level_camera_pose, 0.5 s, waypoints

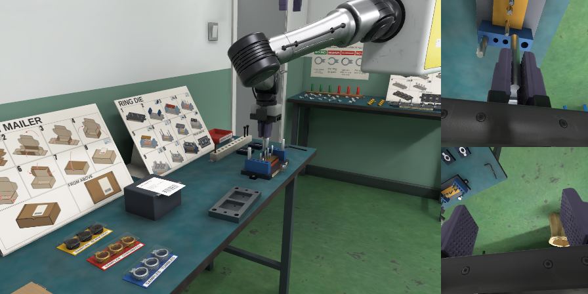R 318 -122 1689, 0 100 0, 73 0 68, 94. L 154 321 1151, -1 100 0, 86 1 -51, 11. Base. Camera 1271, 0 31 95, 100 0 0
R579469672500600500573500568094 L539580538499600500586501449011 B500500500

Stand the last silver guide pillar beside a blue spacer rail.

L540585529500600500586500449000
